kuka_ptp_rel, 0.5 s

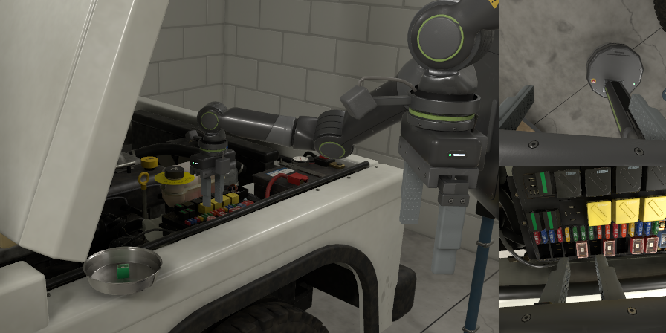R joints 32 41 58 37 -97 32, 556 -522 36, -1 1 -100, -70 -71 0, 29. L joints -2 145 139 131 -50 34, 311 319 335, 0 0 -100, 0 -100 0, 110. Torso joints 927. Camera 521 911 607, -4 -95 -32, -100 3 3

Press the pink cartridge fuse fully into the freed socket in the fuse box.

R: PTP_REL {A1 0.94, A2 2.50, A3 4.95, A4 2.35, A5 -5.54, A6 2.38}
R: GRIP(52.9)
L: PTP_REL {A1 -0.05, A2 0.07, A3 -0.04, A4 0.07, A5 0.04, A6 -0.09}
